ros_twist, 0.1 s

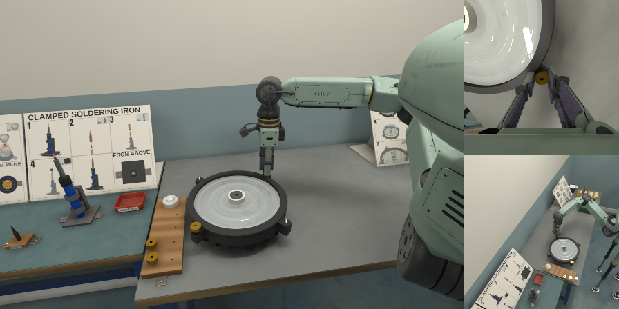R 672 137 98, -1 0 -100, 98 -18 0, 24. Base. Camera 51 324 493, 88 -11 -47, -14 -99 -4

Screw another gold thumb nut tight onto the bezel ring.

twist: {linear: {x: 0.000, y: 0.000, z: 0.000}, angular: {x: -0.02, y: -0.08, z: -2.18}}
gripper: {position: 0.018}
cmd_vel: {linear: {x: 0.000, y: 0.000}, angular: {z: 0.00}}
